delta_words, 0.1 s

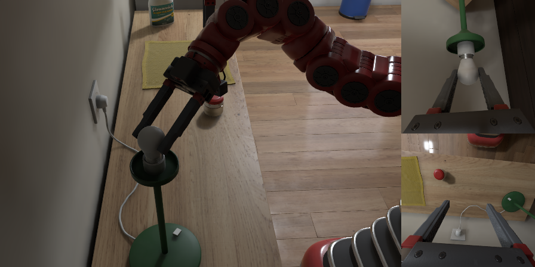R 17 415 778, 0 100 0, 5 0 -100, 80. L -76 420 438, -53 49 -69, 79 -1 -61, 43. Camera 785, 0 68 73, 100 0 0

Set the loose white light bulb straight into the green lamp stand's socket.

R right 0 tipaway 0 L right 1 down 7 near 1 cw 12 tipright 1 close 10
